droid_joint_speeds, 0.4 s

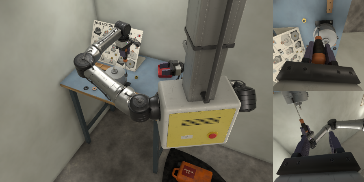R joints 47 27 -56 111 110 -33 -48, 452 63 1008, -3 100 0, -100 -3 0, 56. L joints 102 48 -90 92 99 -99 90, 559 286 1071, 0 0 -100, -71 70 0, 29. Torso joints 272. Base. Camera -668 272 1922, 72 -3 -69, -8 -100 -4

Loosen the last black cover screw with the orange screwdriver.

[0.00, 0.00, 0.00, 0.00, 0.00, 0.00, 0.00, 0.41, 0.04, -0.02, -0.06, -0.04, 0.03, 0.04, 2.13, 0.76, 0.001, 0.000, 0.000, 0.000]
